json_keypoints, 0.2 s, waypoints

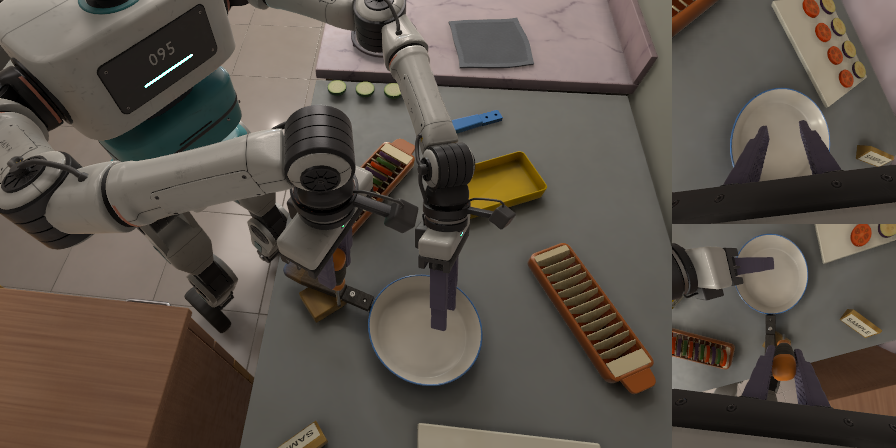R 570 -69 238, 0 0 -100, 16 -99 0, 28. L 712 39 79, 41 -40 -82, 16 -85 49, 48. Base. Camera 758 -242 798, -36 35 -86, 75 66 -4
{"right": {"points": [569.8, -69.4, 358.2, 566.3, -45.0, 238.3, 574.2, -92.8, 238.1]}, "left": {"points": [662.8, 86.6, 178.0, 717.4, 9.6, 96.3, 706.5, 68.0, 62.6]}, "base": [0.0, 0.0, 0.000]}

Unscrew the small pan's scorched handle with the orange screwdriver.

{"right": {"points": [569.4, -123.0, 358.7, 567.7, -112.6, 238.7, 571.0, -132.3, 238.6]}, "left": {"points": [643.0, 69.6, 204.4, 692.9, -2.3, 115.5, 680.3, 57.9, 85.9]}, "base": [-0.2, -0.1, 0.000]}
